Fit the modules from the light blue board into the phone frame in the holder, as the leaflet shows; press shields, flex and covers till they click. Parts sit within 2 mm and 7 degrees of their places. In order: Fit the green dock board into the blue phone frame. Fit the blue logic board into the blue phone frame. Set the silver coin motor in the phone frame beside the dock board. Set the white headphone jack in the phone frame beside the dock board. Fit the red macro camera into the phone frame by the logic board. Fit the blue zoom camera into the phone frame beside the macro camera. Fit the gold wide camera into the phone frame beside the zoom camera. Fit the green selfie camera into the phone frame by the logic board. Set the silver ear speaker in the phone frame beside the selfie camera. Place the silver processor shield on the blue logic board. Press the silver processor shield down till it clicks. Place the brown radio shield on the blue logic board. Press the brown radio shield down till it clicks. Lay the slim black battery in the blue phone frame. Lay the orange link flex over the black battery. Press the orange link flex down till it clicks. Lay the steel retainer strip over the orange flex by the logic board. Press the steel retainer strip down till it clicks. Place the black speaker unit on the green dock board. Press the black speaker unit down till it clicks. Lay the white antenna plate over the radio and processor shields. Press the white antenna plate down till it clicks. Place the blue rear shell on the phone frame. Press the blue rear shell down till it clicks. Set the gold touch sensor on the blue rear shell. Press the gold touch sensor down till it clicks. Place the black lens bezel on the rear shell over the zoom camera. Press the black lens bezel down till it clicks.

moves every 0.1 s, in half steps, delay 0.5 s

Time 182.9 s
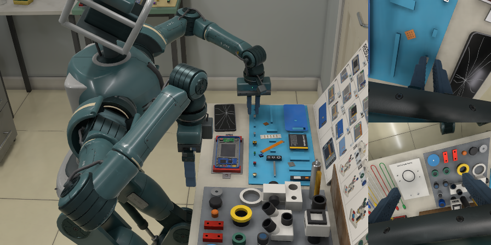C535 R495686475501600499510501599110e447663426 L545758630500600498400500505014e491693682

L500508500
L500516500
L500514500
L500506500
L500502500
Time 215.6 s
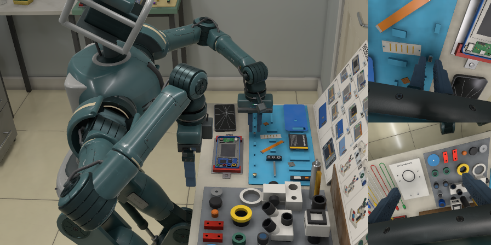C535 R495686475501600499510501599110e447663426 L544759606501600498401501511015e505698672

L500500500501500502497
L500500500501500502496
hold
L500500500500500500497
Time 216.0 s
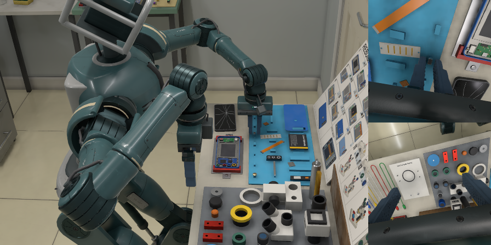C535 R495686475501600499510501599110e447663426 L543761606501600498401501510015e505699671

hold
L500500500499500498497
hold
hold
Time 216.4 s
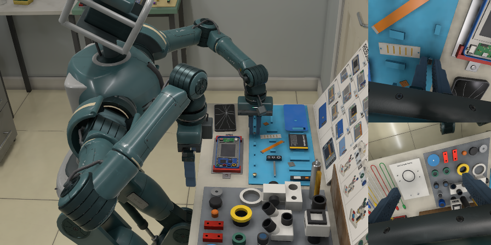C535 R495686475501600499510501599110e447663426 L543761606500600499401500511011e505699671

L500500500500500500508
hold
hold
hold
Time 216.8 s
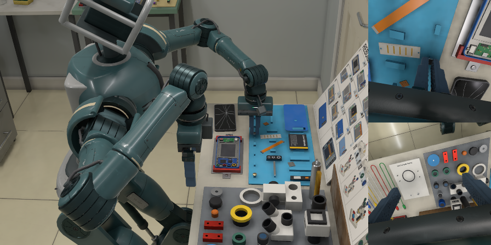C535 R495686475501600499510501599110e447663426 L543761606500600498401501511006e505699671

hold
L500492500
L499484498
L494480490
L486480481
L474486467
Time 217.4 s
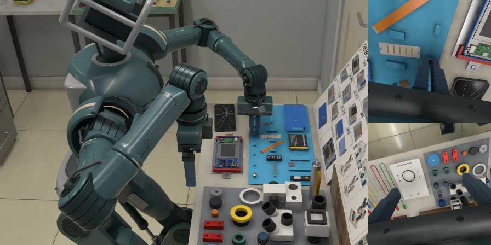C535 R495686475501600499510501599110e447663426 L543761606501600498401501511006e505699671

L464490452
L455494439
L450498432
L444500429
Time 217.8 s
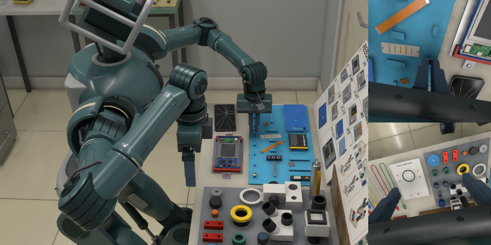C535 R495686476501600499510501599110e447663426 L542758604501600498401501510007e505698671

L443500428
L443502428e538514440
L447504429
L454506437
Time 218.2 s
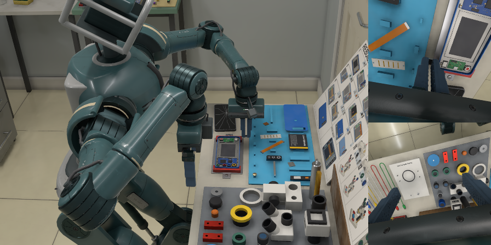C535 R495686475501600499510501599110e447663426 L534756593501600498401501511007e510699667

L460508447
L470510462
L481508474
L491504487
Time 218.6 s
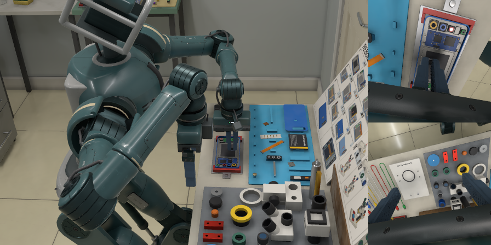C535 R495686475501600499510501599110e448663426 L521756577500600499401500511007e518703655

L497502497
hold
hold
hold
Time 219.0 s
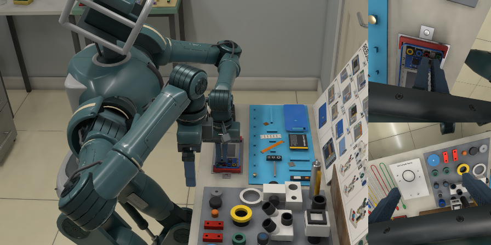C535 R495686475501600499510501599110e448663426 L513758567500600499401500511007e523707643

L500504500
L500508500
L500508500
L500506500
hold
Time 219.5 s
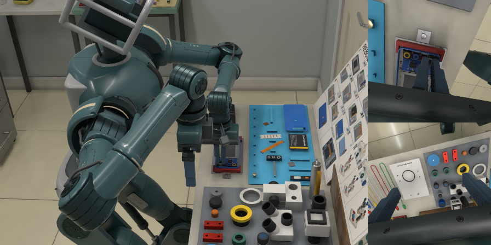C535 R495686475501600499510501599110e448663426 L513758566500600498401500511007e523708641

hold
hold
L500500500498500501510
L500500500498500501506
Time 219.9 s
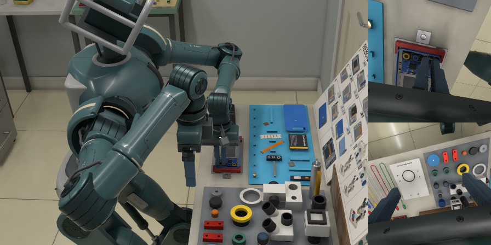C535 R495686475501600499510501599110e448663426 L513760566500600498401500511007e523708641

L501500502500500500500
hold
L500496500
L500488500
L506484500500498500500
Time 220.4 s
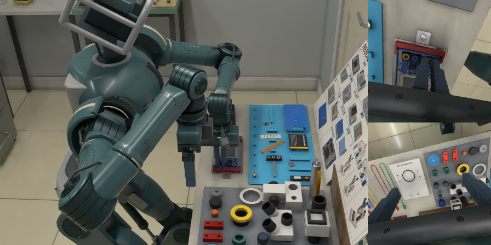C535 R495686475501600499510501599110e448663426 L513760565499600498401500511007e523708642

L518484500
L537486497500496500513
L556490497500492500500
L572494498500490500500
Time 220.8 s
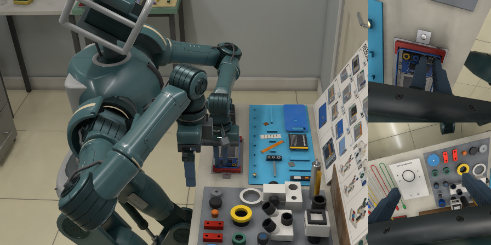C535 R495686475501600499510501599110e448663426 L513759566499600498401500511013e523708642

L588498498502488499500
L597500496502488499500
L598498495500486500500
L600500496499486498500
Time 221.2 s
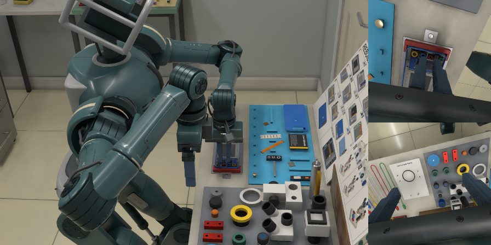C535 R495686475501600499510501599110e448663426 L517756566500600498400500509015e524706642

L600504496499488498500
L591506498502488499500
L580510497502488499500
L563514496500492497500
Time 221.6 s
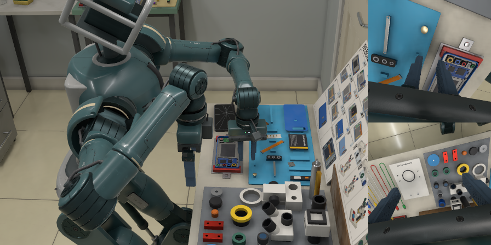C535 R495686475501600499510501599110e448663426 L535756565500600499400500500026e525704640

L543514497499496498500
L526512499500496500500
hold
hold
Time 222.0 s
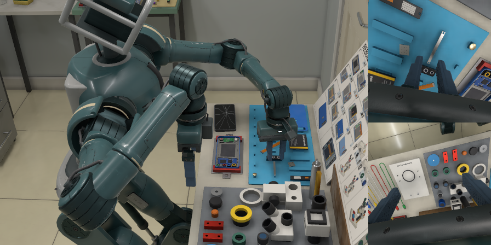C535 R495686475501600499510501599110e448663426 L557756564499600499401499490026e527702634

hold
hold
hold
L500510500
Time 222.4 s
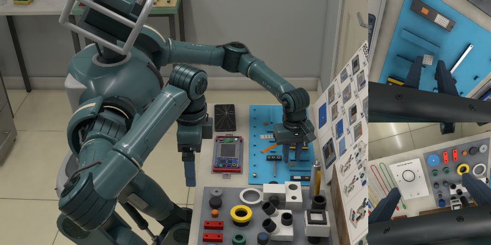C535 R495686475501600499510501599110e448663426 L567759564499600499401499485026e528702629

L500518500
L500520500
L501516502
L501510502
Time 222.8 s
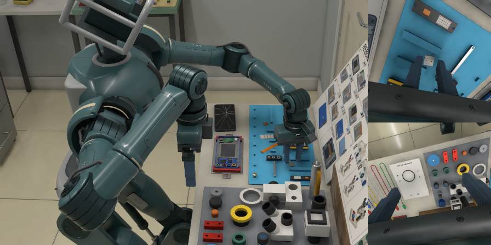C535 R495686475501600499510501599110e448663426 L567759564500600499401500485026e528702629

L500504500
hold
L499502498500500500497
L500502500500500500496
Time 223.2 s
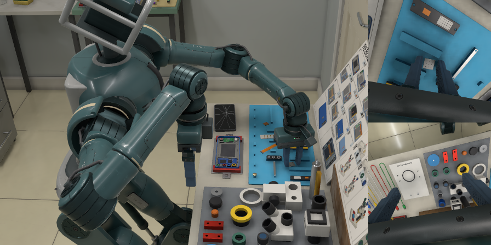C535 R495686475501600499510501599110e448663426 L567763564500600499401500485026e528703629

hold
L500502500500500500497
hold
L500502500500500500497
hold
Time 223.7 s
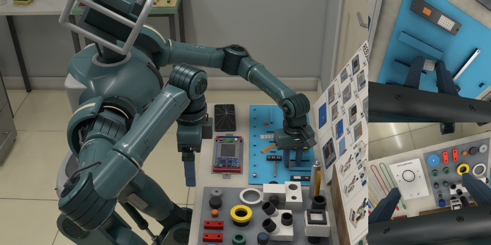C535 R495686476501600499510501599110e448663426 L567763564500600499401500485022e528704629

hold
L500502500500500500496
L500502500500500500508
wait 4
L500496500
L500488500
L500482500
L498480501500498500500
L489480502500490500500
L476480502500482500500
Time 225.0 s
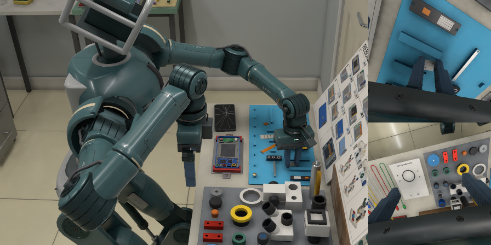C535 R495686475501600499510501599110e448663426 L567763564500600499401500485019e528704629

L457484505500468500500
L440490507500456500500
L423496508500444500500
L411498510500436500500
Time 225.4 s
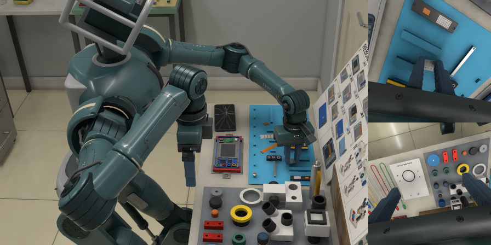C535 R495686475501600499510501599110e448663426 L567760564500600499401500483019e528703629

L408498510501432502500
L406500510500432503500
L406502510498432501500
L408504510500432500500
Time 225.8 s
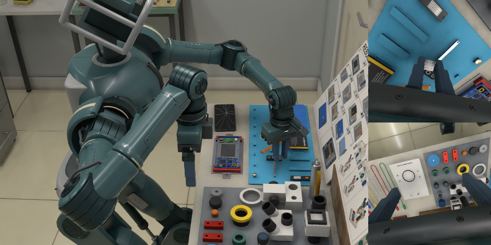C535 R495686475501600499510501599110e448663426 L553756565501600498413500452019e526704637

L420506508501440502500
L433508508501450502500
L451510505500462500500
L469510503500474500500
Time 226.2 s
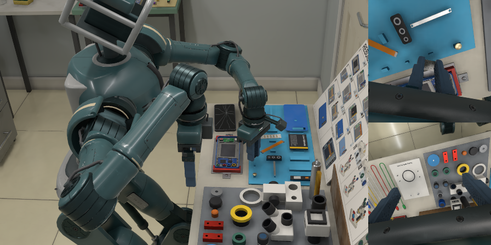C535 R495686475501600499510501599110e448663426 L535756567501600498442499419019e523707642

L483506502
hold
hold
hold
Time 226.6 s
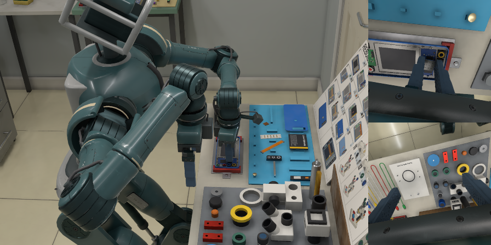C535 R495686475501600499510501599110e448663426 L518758569501600499483499401019e519713645

hold
L500502500498498501500
L500506500
L501506502
L501504502
L500502500
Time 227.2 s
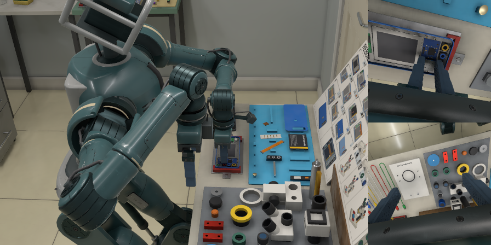C535 R495686475501600499510501599110e448663426 L516759570500600499488499401019e519715645

hold
hold
L500500500500500500510
L500500500500500500504
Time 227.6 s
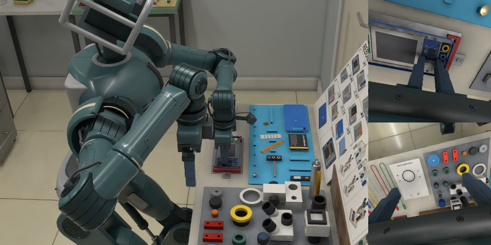C535 R495686475501600499510501599110e448663426 L516760570500600498489498401019e518715645

hold
hold
hold
hold
hold
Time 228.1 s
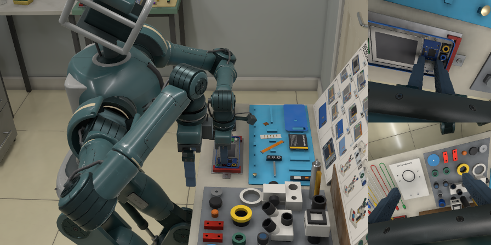C535 R495686475501600499510501599110e448663426 L516760570500600498489498401026e518715645

L500496500
L497494500
L494498500
L493500501
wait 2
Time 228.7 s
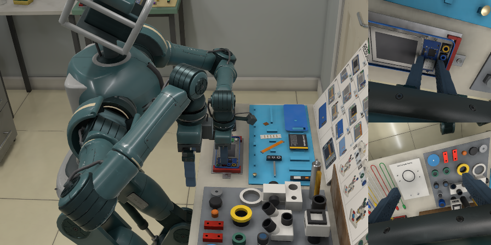C535 R495686475501600499510501599110e448663426 L516760570500600498489498401023e518715645

L500502500500500500478
hold
hold
hold
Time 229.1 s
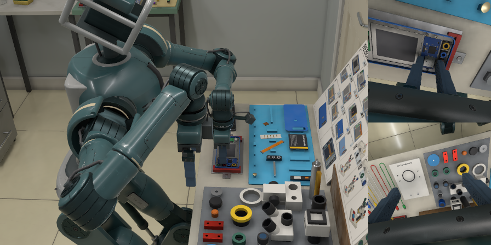C535 R495686475501600499510501599110e448663426 L515759570500600498489498401023e518715645

hold
L500502500
L500506500
L500510500
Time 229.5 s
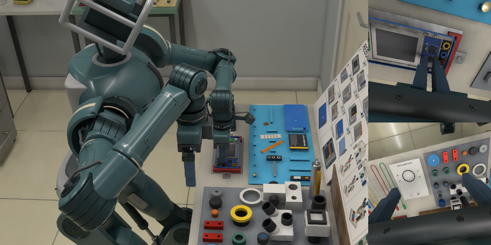C535 R495686475501600499510501599110e448663426 L515759570500600498489498401000e518715645

L500510500
L500512500
L500516500
L501518502
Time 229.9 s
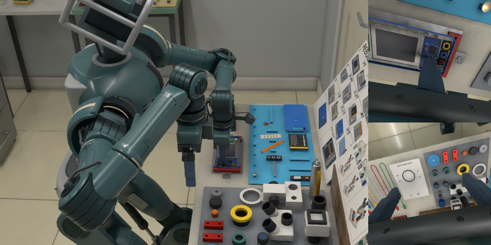C535 R495686475501600499510501599110e448663426 L515760570500600498489498401000e518715645

L501520502
L501522502
hold
hold
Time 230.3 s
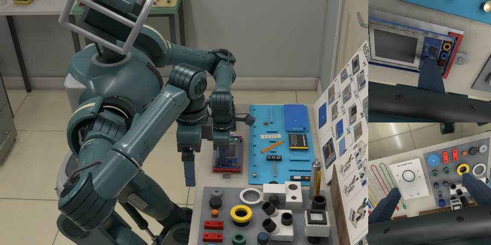C535 R495686476501600499510501599110e448663426 L515761570500600498489498401000e518716645

L501512502
L501502502
L500494500
L501488502
L508484509500496500500
L518484521500492500522
L529488536500488500500
